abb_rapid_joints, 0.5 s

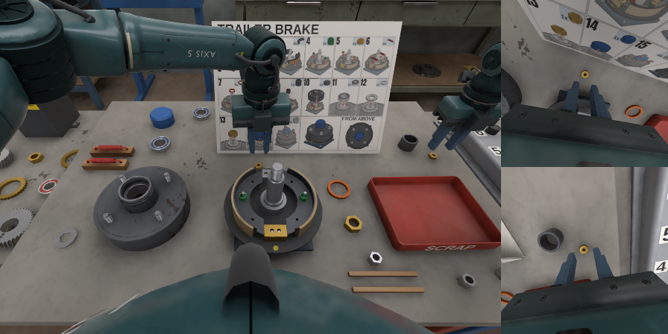R joints 98 52 -117 57 106 -76 2, 547 -470 44, -1 0 -100, 0 -100 0, 33. L joints 100 4 -109 70 -73 77 68, 505 -19 75, -2 0 -100, 9 -100 0, 21. Torso joints 366. Base. Camera 108 0 452, 66 0 -75, 0 -100 0
T_ROB_R: MoveAbsJ [97.9,51.8,-116.7,56.9,106.0,-76.0,2.0], vmax, fine, tool0;
T_ROB_R: g_MoveTo 32.7;
T_ROB_L: MoveAbsJ [99.7,4.3,-108.9,70.4,-73.5,76.8,67.6], vmax, fine, tool0;
T_ROB_L: g_MoveTo 20.6;
Set_torso [366.5];
Set_base [0.0,0.0,0.0];

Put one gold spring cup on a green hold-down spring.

T_ROB_R: MoveAbsJ [97.8,51.8,-116.7,56.9,106.0,-76.0,1.9], vmax, fine, tool0;
T_ROB_L: MoveAbsJ [96.8,2.9,-111.1,68.3,-74.9,73.6,76.9], vmax, fine, tool0;
